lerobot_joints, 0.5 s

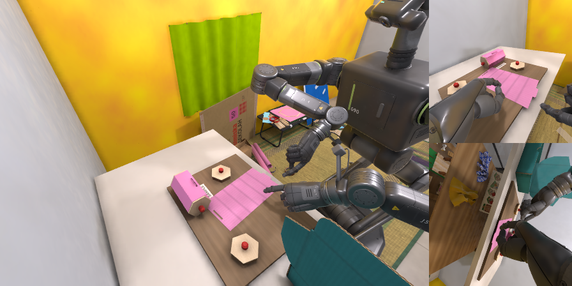R joints 103 10 -108 131 30 -103 41, 423 -11 62, 65 -52 -55, 53 83 -17, 0, tips 33 78 95, 29 110 121, 5 40 64, -10 37 59, -22 37 55. L joints 68 59 -64 117 68 -44 49, 503 129 51, -5 -50 -86, -96 27 -10, 0, tips 33 -78 95, 29 -110 121, 5 -40 64, -10 -38 59, -22 -38 55. Torso joints 176. Base. Camera 820 456 576, -22 -77 -60, -95 32 -6
{"right_j1.pos": 102.9, "right_j2.pos": 9.6, "right_j3.pos": -107.5, "right_j4.pos": 130.8, "right_j5.pos": 29.9, "right_j6.pos": -102.8, "right_j7.pos": 40.8, "right_grip.pos": 0, "right_thumb_x.pos": 32.9, "right_thumb_y.pos": 77.8, "right_thumb_z.pos": 94.8, "right_index_x.pos": 29.1, "right_index_y.pos": 110.0, "right_index_z.pos": 121.3, "right_middle_x.pos": 5.3, "right_middle_y.pos": 40.0, "right_middle_z.pos": 63.8, "right_ring_x.pos": -10.0, "right_ring_y.pos": 37.4, "right_ring_z.pos": 58.9, "right_little_x.pos": -22.0, "right_little_y.pos": 37.4, "right_little_z.pos": 54.6, "left_j1.pos": 68.0, "left_j2.pos": 59.4, "left_j3.pos": -63.9, "left_j4.pos": 116.7, "left_j5.pos": 67.8, "left_j6.pos": -44.4, "left_j7.pos": 48.7, "left_grip.pos": 0, "left_thumb_x.pos": 32.7, "left_thumb_y.pos": -77.8, "left_thumb_z.pos": 94.8, "left_index_x.pos": 29.1, "left_index_y.pos": -110.0, "left_index_z.pos": 121.3, "left_middle_x.pos": 5.2, "left_middle_y.pos": -40.1, "left_middle_z.pos": 63.8, "left_ring_x.pos": -10.1, "left_ring_y.pos": -38.1, "left_ring_z.pos": 58.9, "left_little_x.pos": -22.2, "left_little_y.pos": -37.7, "left_little_z.pos": 54.8, "t1.pos": 175.6, "forward.pos": 0.0, "left.pos": 0.0, "turn_left.pos": 0.0}

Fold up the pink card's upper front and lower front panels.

{"right_j1.pos": 102.9, "right_j2.pos": 9.8, "right_j3.pos": -107.5, "right_j4.pos": 130.8, "right_j5.pos": 29.8, "right_j6.pos": -102.5, "right_j7.pos": 40.7, "right_grip.pos": 0, "right_thumb_x.pos": 33.6, "right_thumb_y.pos": 77.7, "right_thumb_z.pos": 95.5, "right_index_x.pos": 29.1, "right_index_y.pos": 109.8, "right_index_z.pos": 121.4, "right_middle_x.pos": 5.3, "right_middle_y.pos": 40.0, "right_middle_z.pos": 63.7, "right_ring_x.pos": -10.1, "right_ring_y.pos": 37.5, "right_ring_z.pos": 58.9, "right_little_x.pos": -21.7, "right_little_y.pos": 37.4, "right_little_z.pos": 54.5, "left_j1.pos": 66.0, "left_j2.pos": 58.9, "left_j3.pos": -64.5, "left_j4.pos": 116.1, "left_j5.pos": 66.6, "left_j6.pos": -42.3, "left_j7.pos": 48.2, "left_grip.pos": 0, "left_thumb_x.pos": 33.0, "left_thumb_y.pos": -78.5, "left_thumb_z.pos": 95.1, "left_index_x.pos": 29.1, "left_index_y.pos": -109.8, "left_index_z.pos": 121.4, "left_middle_x.pos": 5.2, "left_middle_y.pos": -40.1, "left_middle_z.pos": 63.7, "left_ring_x.pos": -10.2, "left_ring_y.pos": -38.1, "left_ring_z.pos": 58.9, "left_little_x.pos": -22.1, "left_little_y.pos": -36.9, "left_little_z.pos": 55.1, "t1.pos": 175.8, "forward.pos": 0.1, "left.pos": 0.2, "turn_left.pos": 0.0}
